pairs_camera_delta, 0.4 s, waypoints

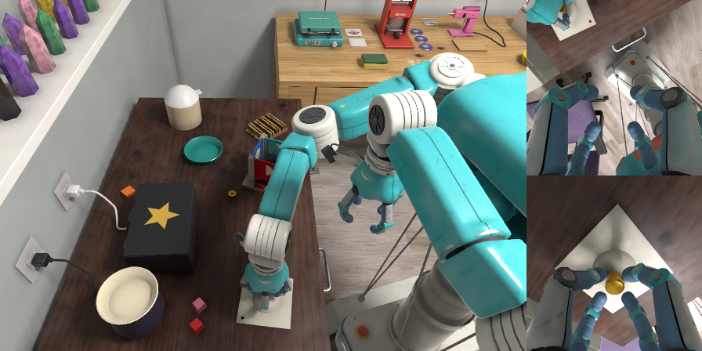R 6 249 763, -1 68 74, 100 6 -4, 29, tips 0 -21 123, 21 0 123, 0 21 123, -21 0 124. L 185 67 639, -1 68 73, -29 -70 65, 49, tips 0 32 123, 31 0 123, 0 -31 123, -31 0 123. Camera 775, 1 -68 -73

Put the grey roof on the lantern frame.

R: position x=+0 y=+6 z=+8 rotation rx=-0.1 ry=+0.0 rz=+0.0 grip=-17 thumb thumb_x=+0 thumb_y=+9 thumb_z=+0 index index_x=-8 index_y=+0 index_z=+0 middle middle_x=+0 middle_y=-10 middle_z=-1 ring ring_x=+10 ring_y=+0 ring_z=-1 | L: position x=+0 y=+0 z=+0 grip=+1 thumb thumb_x=+0 thumb_y=+0 thumb_z=+0 index index_x=+0 index_y=+0 index_z=+0 middle middle_x=+0 middle_y=+0 middle_z=+0 ring ring_x=+0 ring_y=+0 ring_z=+0
